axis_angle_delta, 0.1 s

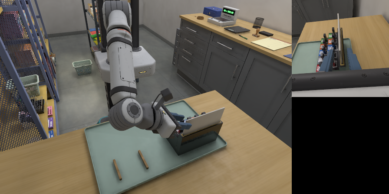R 730 47 1042, -6 88 -48, 100 6 -1, 30. Base. Camera 1066 -228 1460, -73 30 -61, 36 93 2

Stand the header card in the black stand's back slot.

position: 0.2 -1.8 2.6; gripper: 6.0
